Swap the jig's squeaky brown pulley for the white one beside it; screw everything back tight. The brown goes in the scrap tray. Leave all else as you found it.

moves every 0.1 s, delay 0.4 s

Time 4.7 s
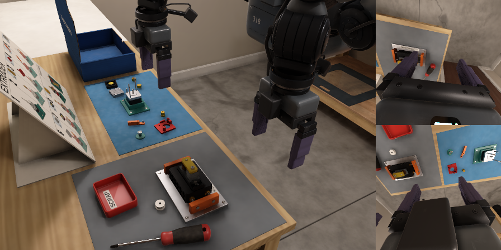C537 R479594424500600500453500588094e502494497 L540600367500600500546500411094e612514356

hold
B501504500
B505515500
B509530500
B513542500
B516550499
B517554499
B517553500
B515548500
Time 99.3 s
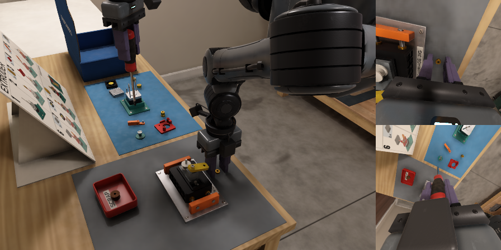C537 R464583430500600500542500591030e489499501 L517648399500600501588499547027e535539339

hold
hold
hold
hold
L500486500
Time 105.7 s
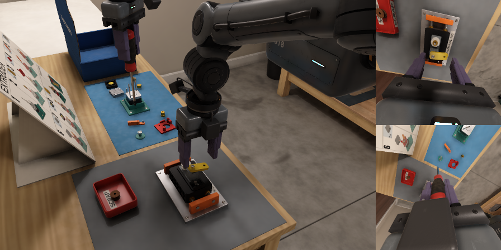C537 R463583430500600500542500591030e489499501 L505623383494600497589507546060e548523331

L499507499
hold
L500501500
L500500500500501500460
L500500500500500500460
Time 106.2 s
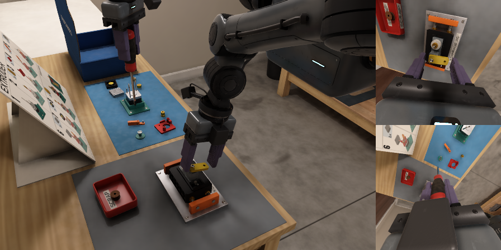C537 R464583430500600500542500591030e489499501 L504629383478597489586524544060e546524333

L500500500500500500460
hold
L500500500500500500460
L500500500500500500490
L500500500500500500490
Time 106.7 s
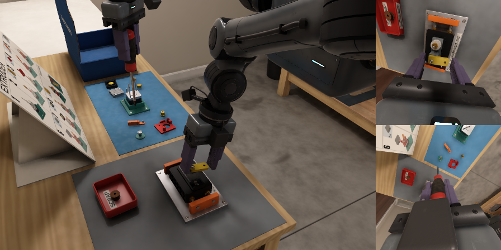C537 R464583430500600500542500591030e489499501 L504630383478597489586524544060e545525333

L500500500500500500490
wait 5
L500499500502500497500
L500499500503500493500
L500498500505500490500
L500498501506500489500
L500498500505500490500
L500498500504500492500
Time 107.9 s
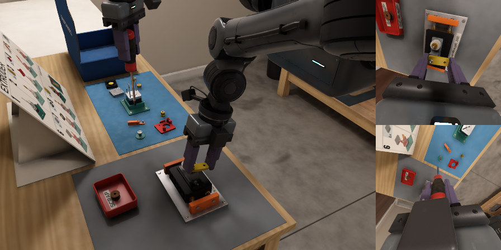C537 R464583430500600500542500591030e489499501 L504630383480598490587522544047e546525332

L500498500502500495500
hold
L500498500500500500500
hold
hold
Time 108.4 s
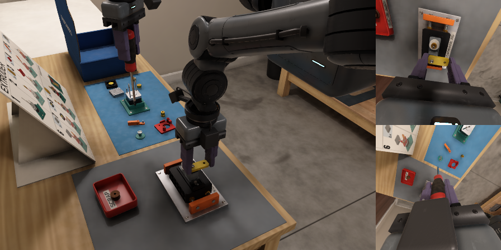C537 R464583430500600500542500591030e489499501 L504629383498600499589502545047e546527331

L500497500
hold
L500499500
L500499500
L500498500
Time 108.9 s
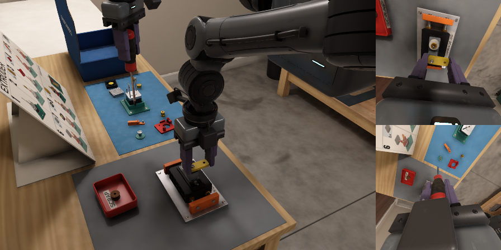C537 R464583430500600500542500591030e489499501 L504628383500600500589500545047e546527331

L500498499
L500498500500499500500e501496502
L499498501500493500500
L498499502500485500500
L498500502500478500500
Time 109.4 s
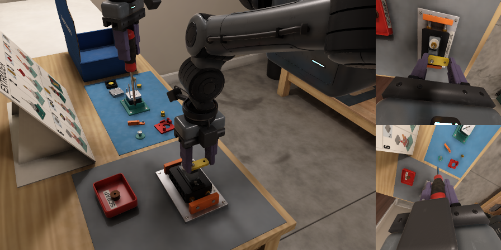C537 R464583430500600500542500591030e489499501 L504627383500600500589500545047e547526331

L498500502500474500500
L497500502500472500500
L497500502500470500500
L497500502500470500500
L497500502500470500500e497503502
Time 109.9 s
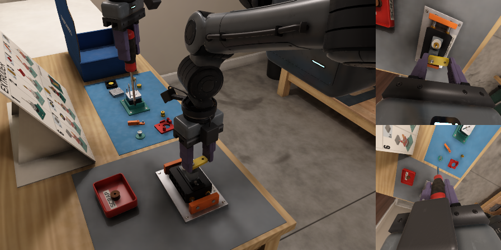C537 R464583430500600500542500591030e489499501 L504626384500600500578500563047e546526331

L496500502500470500500
L496500501500470500500
L496500500500471500500
L496500500500471500500e499503499
L496500500500472500500e500494503
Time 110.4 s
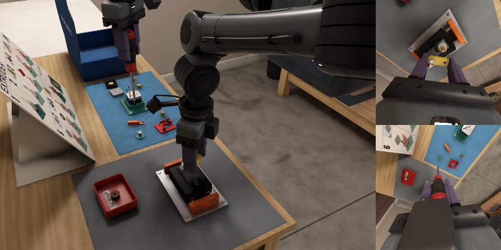C537 R464583430500600500542500591030e489499501 L502627385500600500532500595047e545530331

L497500499500474500500e500492504
L497500499500479500500
L498500500500485500500
L499500500500492500500
L500500500500497500500
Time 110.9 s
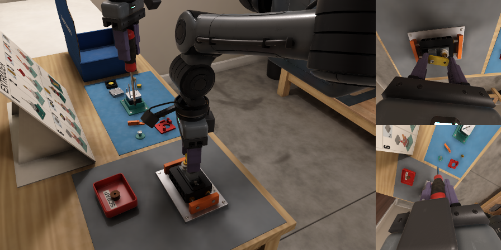C537 R464583430500600500542500591030e489499501 L500627385500600500476500597047e544531332

hold
L500500500
hold
hold
hold
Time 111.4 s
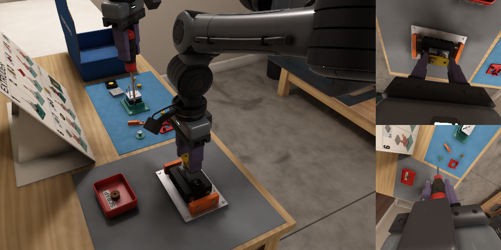C537 R464583430500600500542500591030e489499501 L499627385500600500453500588047e543531332

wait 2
L500501500
L500502500
L500504500
L500504500
L500504500
L500504500
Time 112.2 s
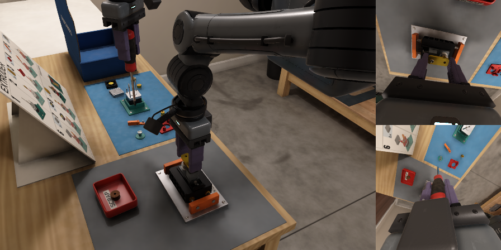C537 R464583430500600500542500591030e489499501 L499627385500600500453500588047e543531332

hold
hold
hold
L500500500500500500511
hold
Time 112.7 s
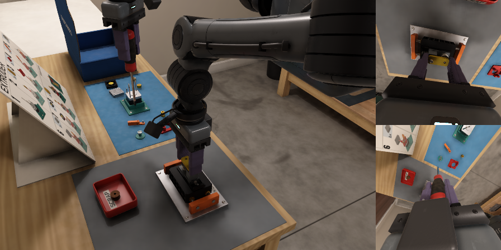C537 R464583430500600500542500591030e489499501 L499629385500600500453500588047e543532332

hold
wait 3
L500497499500500501500
L500491498501501501500
L499488495504503502500
L499488492508506504500
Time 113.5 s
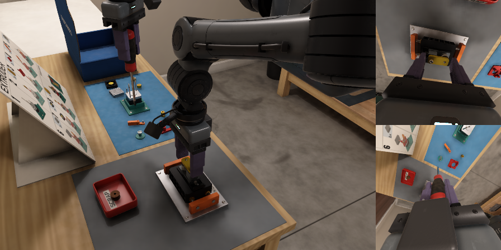C537 R464583430500600500542500591030e489499501 L499629385500600500453500588058e543532332

R504500494500497501500 L500491488512510505500
R512501484500492501500 L500493484515513505500
R520501474500487500500 L500495481518514505500
R526501466500483500500 L500496481519514505500
R530502461500480500500 L500497481519514505500
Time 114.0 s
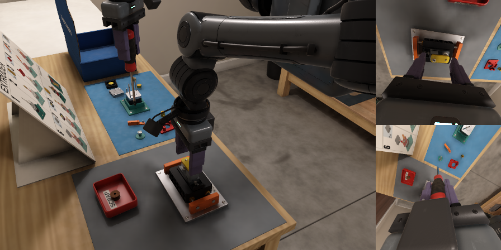C537 R463583430500600500542500591030e489499501 L499625383496600507458492590058e548531326

R532502460500479500500 L501498482519514504500e526513484
R532502459500479499500 L501499482519514502500
R532503459500479500500 L500501482519514501500
R532503459499479500500 L499503484517512501500
R531503459499479500500 L500503488513510500500
